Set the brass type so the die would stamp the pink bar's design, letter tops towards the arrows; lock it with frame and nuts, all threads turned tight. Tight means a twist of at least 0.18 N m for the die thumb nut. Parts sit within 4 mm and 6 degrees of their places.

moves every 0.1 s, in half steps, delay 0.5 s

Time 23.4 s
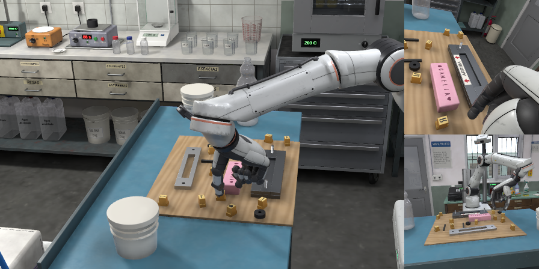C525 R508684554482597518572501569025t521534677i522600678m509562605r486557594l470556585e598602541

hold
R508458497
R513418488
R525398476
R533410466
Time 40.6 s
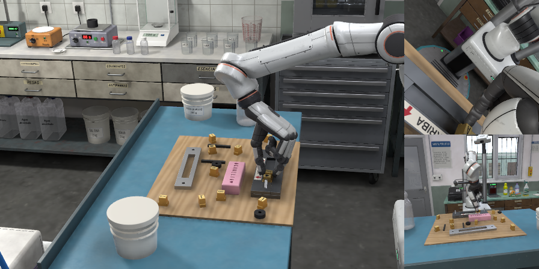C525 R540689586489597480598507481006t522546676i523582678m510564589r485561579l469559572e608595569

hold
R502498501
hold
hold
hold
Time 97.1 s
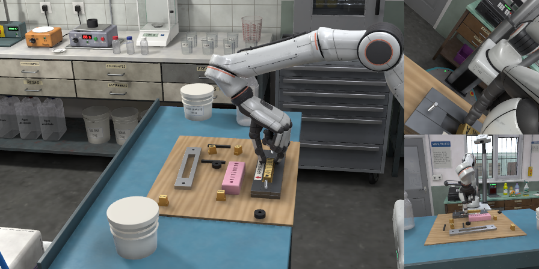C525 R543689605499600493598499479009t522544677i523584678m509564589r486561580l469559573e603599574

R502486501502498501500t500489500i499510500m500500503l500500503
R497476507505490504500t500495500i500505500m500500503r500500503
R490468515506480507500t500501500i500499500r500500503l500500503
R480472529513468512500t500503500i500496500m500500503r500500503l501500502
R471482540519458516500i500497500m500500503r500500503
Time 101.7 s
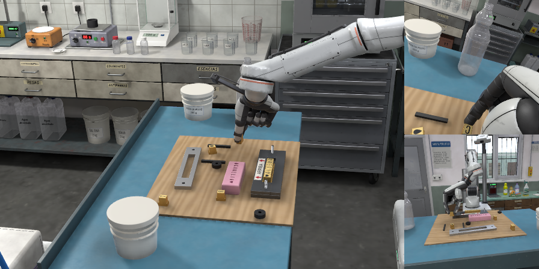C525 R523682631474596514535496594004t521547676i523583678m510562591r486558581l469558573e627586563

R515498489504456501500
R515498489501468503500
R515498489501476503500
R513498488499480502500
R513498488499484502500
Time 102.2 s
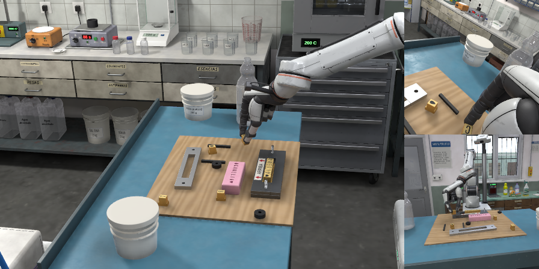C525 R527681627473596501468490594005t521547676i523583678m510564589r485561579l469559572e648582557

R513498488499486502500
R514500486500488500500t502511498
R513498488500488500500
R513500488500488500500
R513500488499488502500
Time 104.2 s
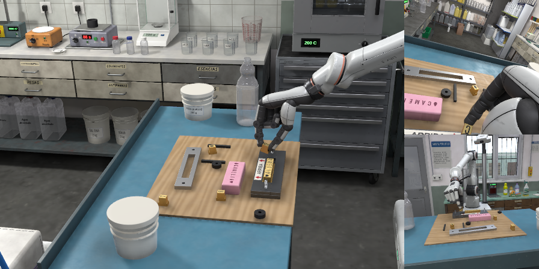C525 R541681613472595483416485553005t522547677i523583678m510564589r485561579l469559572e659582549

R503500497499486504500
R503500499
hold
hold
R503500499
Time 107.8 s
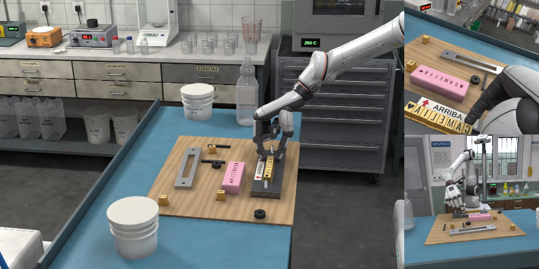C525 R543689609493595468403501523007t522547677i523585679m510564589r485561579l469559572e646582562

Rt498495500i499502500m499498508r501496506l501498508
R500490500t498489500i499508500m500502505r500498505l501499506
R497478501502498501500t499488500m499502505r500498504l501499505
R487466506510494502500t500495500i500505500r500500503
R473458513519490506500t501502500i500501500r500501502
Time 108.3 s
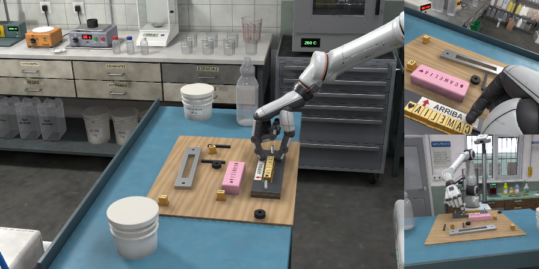C525 R543689609493595468403501523014t522542676i522591678m509563596r486558585l469557577e646582561

R455460525532486511500m500499501r500501502
R438472536543484515500r500501502
R423486542542478513500m500500501
R416496548536474506500t500501500
R412510553527476496500
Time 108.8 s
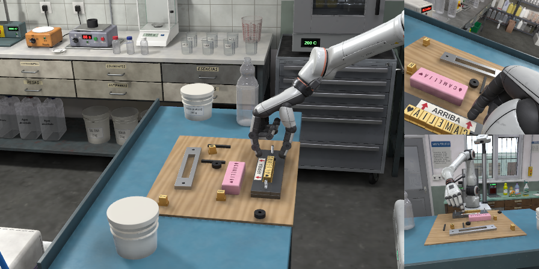C525 R541684610493596473402499520028t521531676i522598678m509562604r486556592l470555584e648582560

R409516554521480491500
R418522549517484490500
R429524543519488490500
R449520531517490494500
R469514518512492498500
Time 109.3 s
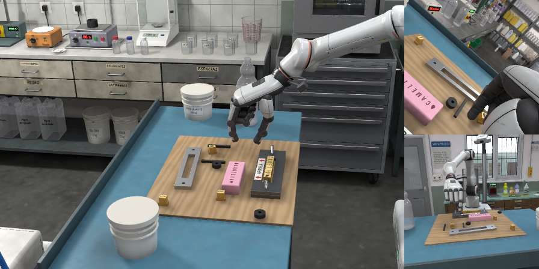C525 R521680623488599505401489498024t521535676i522598678m509562605r486557594l470555584e636584568

R486506507506496500500
R497502503
hold
R503498499501500503500
hold
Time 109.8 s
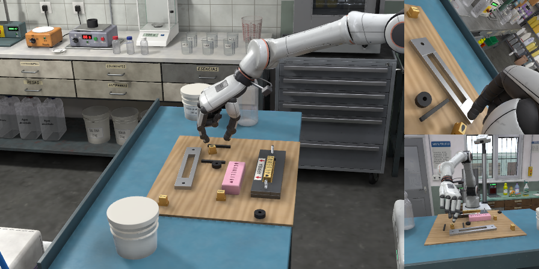C525 R504685635497598518401500484024t521535676i522598678m509562605r486557594l470555584e620591577

hold
hold
hold
hold
hold
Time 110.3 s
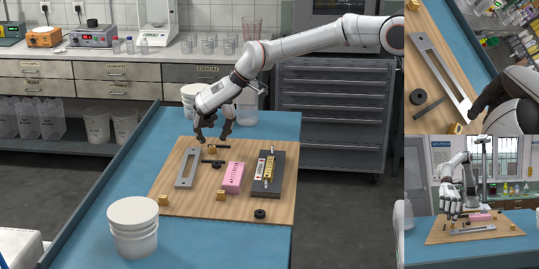C525 R502686636496598521402500482024t521535676i522598678m509562605r486557594l470555584e619592578

R503498499
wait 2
R501498496t500501500i500497500
R500502494501500498500i500497499
R500506496t500505499i500494498m500500498r500500498l500500499
R501510498t500499500i499499500m501500500r499500500l500500501
R502516501t500503500i500497500m500500499r500500499l501500500
R504520501t501505499i501494499m500500496r500501497l501501497
R502518501t500501500i500499500m499500501r500500501l501500500
R503510499t500501500i499500500m500500502r500500501l500500501
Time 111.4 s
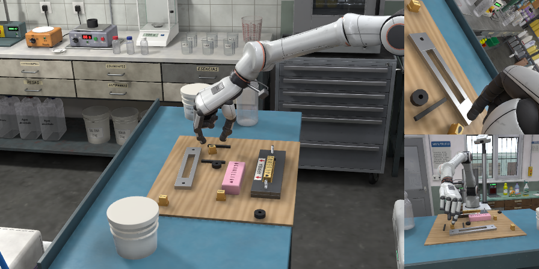C525 R502687635497598521402501482022t521536676i522596678m509562605r486557594l470555584e618592578

R503506499t500503500i500498500m500500501r500500499l500500499
Rt500503501i500497501m500500501r500500501l500500501
R503500499t500503501
Rt500503500i500497500
R501498498t499505500i500494500
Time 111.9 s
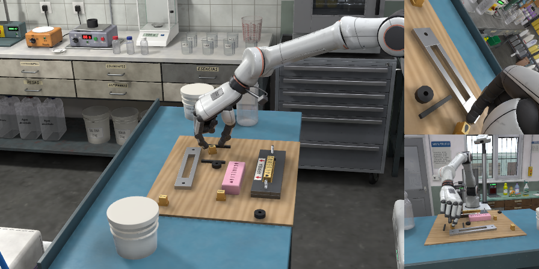C525 R502692635497598521402501482016t522540676i522592677m509562603r486557592l470556583e617593579

Rt499505500i500494500
R500498500i500495500
Rt500505500i500498500
Rt501504499i501495499r500500499l500500499
R501500498t501507497i501491497m500500496r500501496l500501497
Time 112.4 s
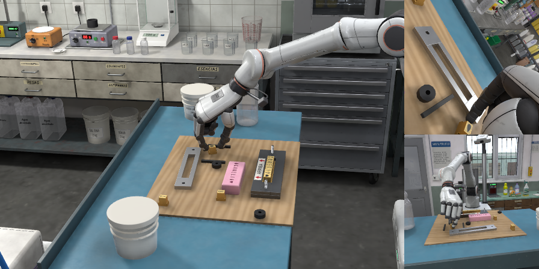C525 R502692635497598521402501482010t522544677i522589678m509561605r486557594l470555585e617593579

Rt501510497i502487496r500500496l501501496
R501498498i502489496m500500495r500500496l501501496
R500498500t501512497m500500495r500500496l501501496
R500496500r500500496
R501486498i501490497m500500496r500501496l501501497
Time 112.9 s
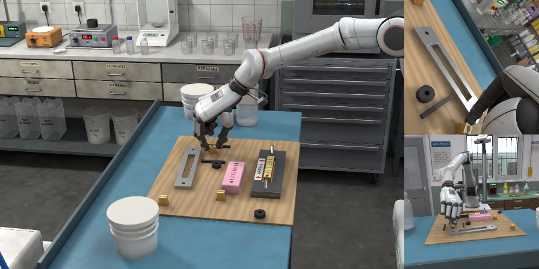C525 R502692635497598521402501482004t521548677i522585679m509562605r486557593l470555584e617593579

R503470499499502502500m500500496r500501496l500501497
R505456498499508504500
R510448496498516506500t501511497m500500496r499501496l500501497
R516458491497528507500m500500496l500501497
R521472491494536509500
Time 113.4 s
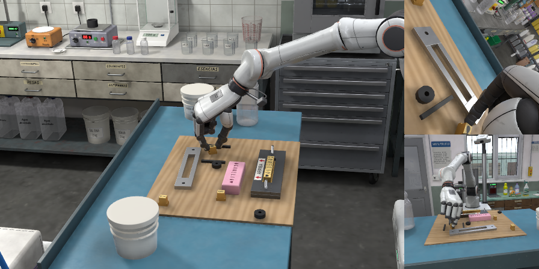C525 R501692635497598521402501482004t521548677i523583678m509562597r486557586l470557578e617593579

R523486490494536510500m500501497r500502498
R524494488494534510500
R527498487496530509500
R527498487497528507500
R527498487496526505500
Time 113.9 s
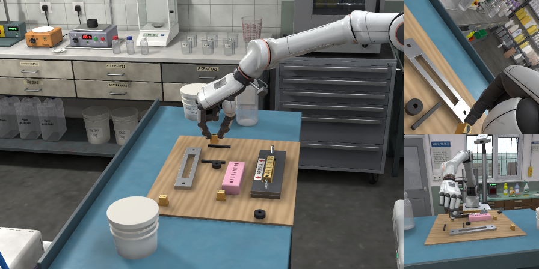C525 R504681634495598519400495502004t521548677i523584678m509562591r486559581l469559573e624588573

R524498488496522505500
R524498488496520505500
R526498489496520505500
R526496489497518503500
R524498488497518503500
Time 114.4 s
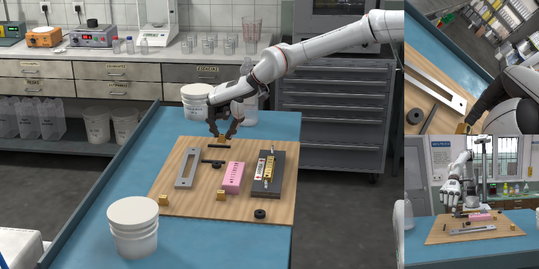C525 R510681631492598516405488529004t521548677i523584678m509563590r486560580l469559573e632585567

R524498488497518503500
R526498489496520505500
R526498489496520505500
R525500486496522505500
R525500486494526504500
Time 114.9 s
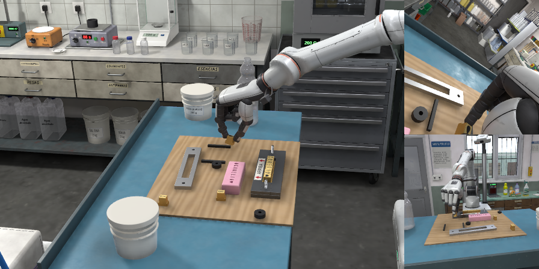C525 R516681627490599514413484548004t521548677i523584678m509563590r486560580l469559573e640583562

R524498488493530506500
R526498489493536508500
R526498489491542507500
R526498489488552508500
R523498490486560509500
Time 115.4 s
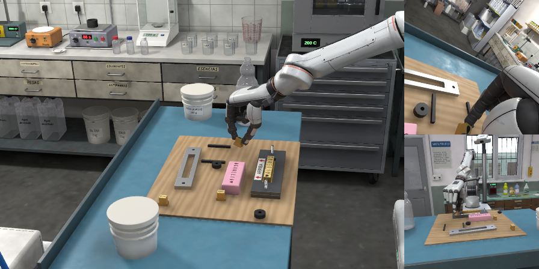C525 R522681624487598512424482563004t521548677i523584678m509563590r486560580l469559573e645582559

R523500490483568510500
R523500490481574510500
R526500489478576506500
R524500488477578504500
R524502488473578502500
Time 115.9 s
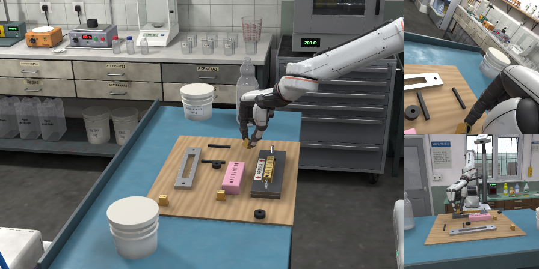C525 R529680620483598509462485592004t521548677i523584678m509563590r486560580l469559573e649582556

R524502488470582501500
R523502490468584500500
R523502490464588498500
R523504490463590496500
R523504490459592494500
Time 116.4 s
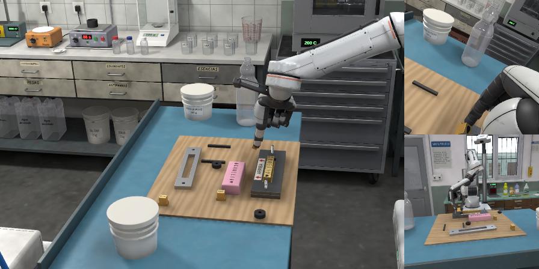C525 R535680618479598505527501596004t521548676i522584678m509563590r486560580l469559573e641583558

R521504491459588494500
R520504493461582495500
R513504494472560495500
R508502497482536497500
R504500495490518498500
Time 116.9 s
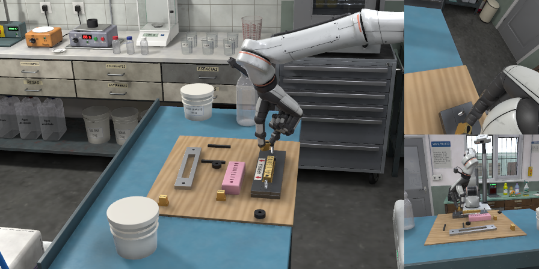C525 R542681615478597493591523533004t521548676i522584678m509563590r486560580l469559573e623588567

hold
hold
hold
Rt502511497m500501499r499501499l500500499
R502502501499502502500
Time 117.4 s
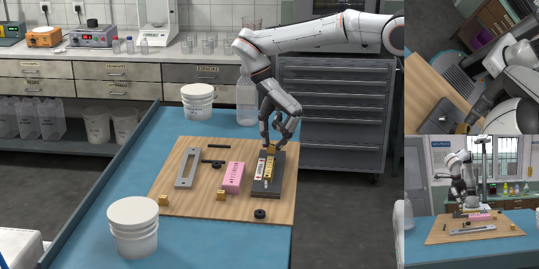C525 R545682613476596484596521480004t521548676i522584678m509563590r486560580l469559573e618591575

R503508499
R503510499499502502500
R503508499
R502508501
R501510498
R502508494
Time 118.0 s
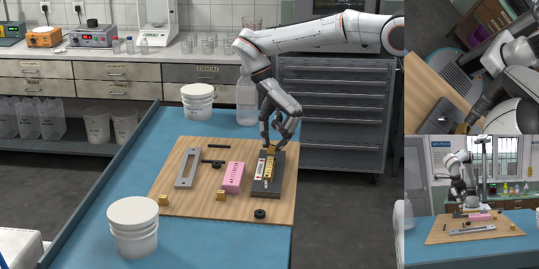C525 R545682613475595484595522479005t522548676i522584678m509564589r485561579l469559572e617591575

R504508495
R503506499
R504504500
R507502499499500497500
R504500500499500491500
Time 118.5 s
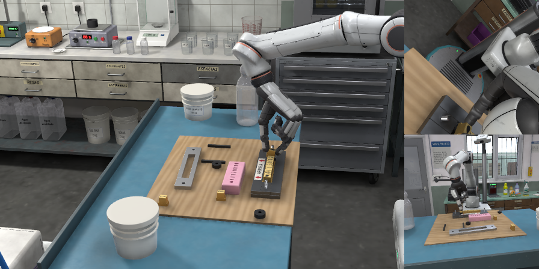C525 R545686613474595484595522479005t522548676i522584678m509564589r485561579l468559572e617592575

R497502501497500486500
R493504501496500483500
R491506501497500481500
R491506501497500480500
R493504501497500481500
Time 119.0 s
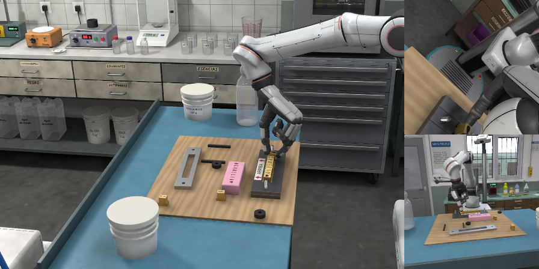C525 R546687612477596483596519479005t522548677i523583678m509564589r485561579l468559572e616592576

R496502500498500488500
hold
hold
Rt501510497i501491497
Rt500504499i500496499
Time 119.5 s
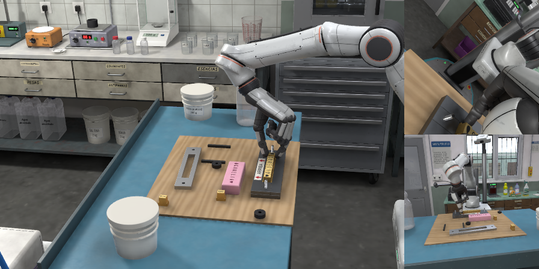C525 R544689613494598480598501478005t522548676i522584678m509564589r485561579l468559572e604600580

Rt500499500i500501500
Ri500501500
Rt500498500i500502500
Rt500498500i500502500
Rt500496500i499504500
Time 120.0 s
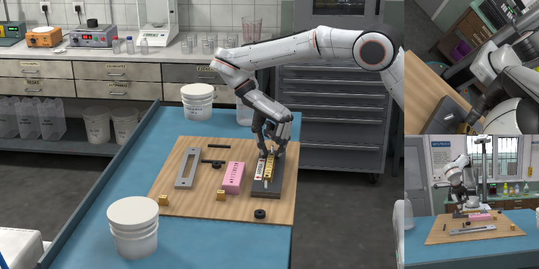C525 R544689613496598480598500478005t522548676i522584678m509564589r485561579l468559572e603601581

Rt500498500m500499502r500499501l500499501
Rm500498507r500498506l501498505
Rm500499505r500498505l501498504
Ri500501500m499499510r500498509l501498507
R503494499t500496500i500504500m499500506
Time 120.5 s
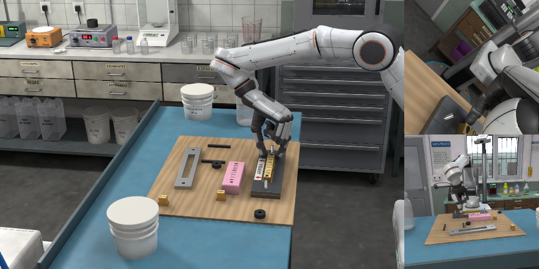C525 R544689613496598480598500478009t521545677i522586678m509564589r485561579l468559572e603601581

R503486499r500500505l501500505
R502478501m500500503r500500503l501500502
R502472501m500500503r500500503l501500502
R503474499m500500503l501500502
R503480499m500500503r500499502
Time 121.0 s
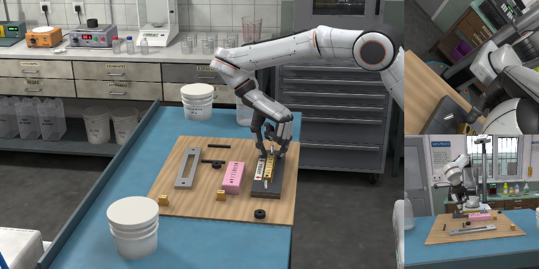C525 R544689613496598480598500478013t521542677i522592679m509562599r486557589l469556580e603601581

Rm500500503l501499502
Rr500500501
hold
hold
hold
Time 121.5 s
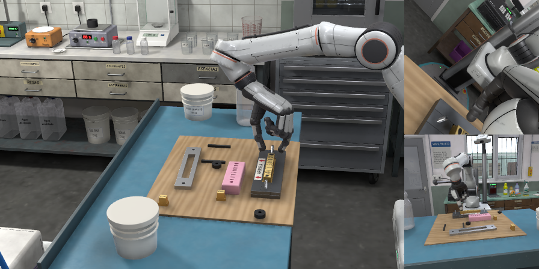C525 R544683613496598480598500478018t521539677i522594679m509562603r486557593l470556583e604600580

Rt500496501i500505501m500500504
Rt500482503i502521503m499504525
Rt500464502i505537502m497531557
Rt501458499i511544498m496561565
Rt501465496i508532495m501573543
Rt500478496i507517496m503550517
Rm503531501
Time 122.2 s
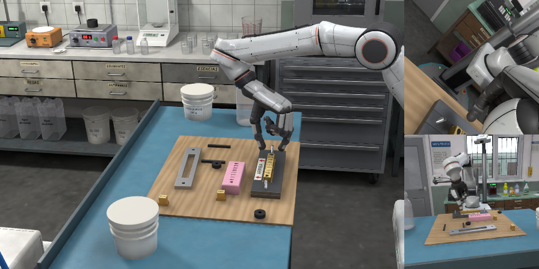C525 R544682613496598480598500478021t521537677i522598679m509561608r486557594l470555585e604600580

hold
R501496498t500501500i500498500m500501498
R498494499499494502500t500507502i500491501m500490500
R494492500501484503500t500512501i500487500m500488500
R487488499504466506500t500515501i500488500m500487500
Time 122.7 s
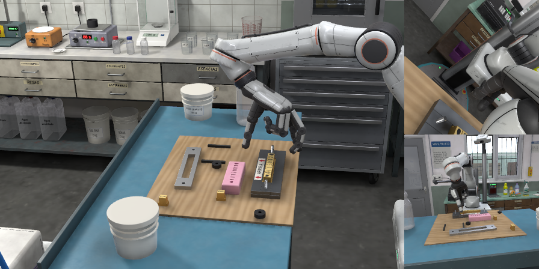C525 R544682613496598480598500478130t522488676i532644679m508635679r486557594l470555585e604600580

R480484496508450512500t500511500i500488500m500488500
R474484496512440513500t500510500i500487500m500488500
R469488496516432515500t500512500i500488500m500488500
R467494497516430515500t500511500i500488500m500488500
R465494497516430515500t500510500i500488500m500488500
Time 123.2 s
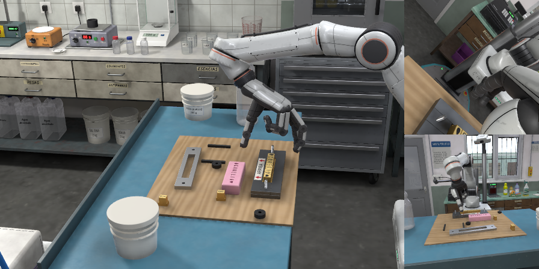C525 R543682613496598480599501484126t521491677i534639678m509638678r486557594l470555585e604600580

R467496497517430516500t500510500i500489500m500490500
R467496497517430516500t500510500i500495500m501495500
R467496495516430513500t500499500m500499500
R467498497515428510500t500502500i500497500m500497500r500500498l500501499
R467498497516426509500t500502500i500499500m500499500r500500499l500501500
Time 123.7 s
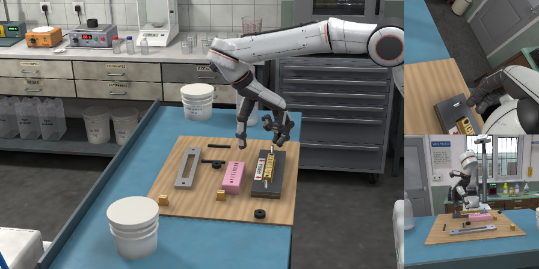C525 R534679613494599487587511547084t521512677i534617678m508617678r486557594l470555585e610594568

R467496497514426508500t500505500i500499500r500500501
R466496499513426505500t500501500m501500500r500500501l500500501
R466498499511424504500t500505500i500497500m500498500r500500499l500500499
R466498499510426502500t500501500i500499500m500499500r500500499l500499500
R467496502508430501500t500502500i500501500m500501500r500500501
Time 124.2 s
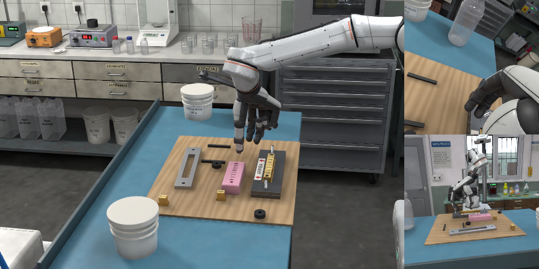C525 R525679612490599494543510590070t521518677i534609678m509609678r486557594l470555584e621588562

R465496501504438500500i500502500r500500501l501500501
R465498501504444500500m500501500
R465498501504452501500
R465498501502458501500
R464498503502462501500
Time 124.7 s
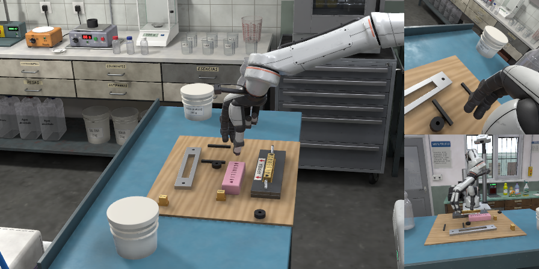C525 R515679612491600497473500596061t521524677i534606678m509607678r486557593l469556584e631584560

R465498501502466501500
R465498501502468501500
R465496501501468503500
R465500501501470503500
R465504501502472501500
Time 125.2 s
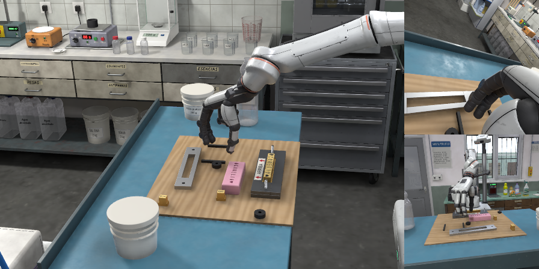C525 R504679612496600498426499568063t521524677i534608678m509608678r486557594l470556585e629585563

R467514502500470500500
R465526501500470500500
R467534502501472503500
R474536500501474503500
R482528501499480502500
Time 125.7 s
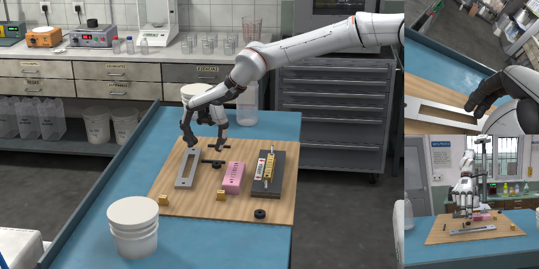C525 R495679612497600499410498544063t521524677i534608678m509608678r486557594l470556585e623588566

R489522500499488502500
R496512500
hold
hold
R499502497
